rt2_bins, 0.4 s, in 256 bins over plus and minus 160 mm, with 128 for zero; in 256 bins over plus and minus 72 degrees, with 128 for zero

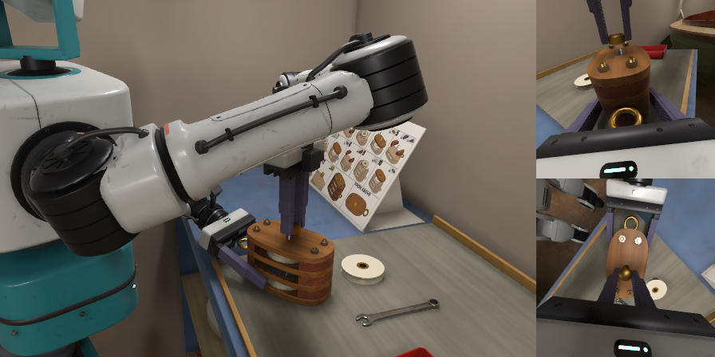R 447 -94 150, 0 0 -100, 97 25 0, 29. L 438 -59 33, 25 -92 -31, -96 -26 0, 98. Base. Camera -59 -652 552, 58 72 -38, 79 -62 1

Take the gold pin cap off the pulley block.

0 129 58 133 128 128 114 255 128 128 128 128 128 128 79 128 128 128
